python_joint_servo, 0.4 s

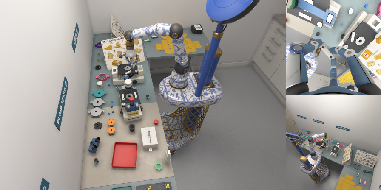R joints -27 12 -48 103 9 70 66, 443 -99 1145, -1 1 -100, 0 -100 -1, 40, tips 0 -41 147, -2 -1 142, -35 21 146. Torso joints 592. Base. Camera 505 1077 2093, -9 -66 -75, -99 13 0
arm.servo_j([-0.475, 0.204, -0.835, 1.799, 0.164, 1.224, 1.160])
arm.gripper.move(0.040)
arm.move_thumb(0.000, -0.041, 0.147)
arm.move_index(-0.002, -0.001, 0.142)
arm.move_middle(-0.035, 0.021, 0.146)
torso.move(0.592)
base.move(0.000, 0.000, 0.000)

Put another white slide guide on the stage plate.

arm.servo_j([-0.191, 0.460, -0.921, 1.635, 0.374, 1.244, 1.334])
arm.gripper.move(0.025)
arm.move_thumb(0.000, -0.033, 0.145)
arm.move_middle(-0.029, 0.012, 0.144)
